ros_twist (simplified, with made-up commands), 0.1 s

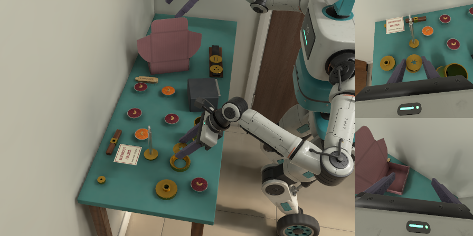R 661 -294 202, 64 29 -71, 42 -91 0, 128. L 542 386 77, 58 -4 -81, -6 -100 0, 55. Base. Camera 469 1165 1025, 8 -69 -72, -99 -12 1

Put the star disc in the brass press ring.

right_twist: {linear: {x: 0.000, y: 0.000, z: 0.000}, angular: {x: 0.00, y: 0.00, z: 0.00}}
right_gripper: {position: 0.128}
left_twist: {linear: {x: 0.010, y: 0.021, z: -0.095}, angular: {x: 0.02, y: 0.01, z: 0.06}}
left_gripper: {position: 0.045}
cmd_vel: {linear: {x: 0.000, y: 0.000}, angular: {z: 0.00}}
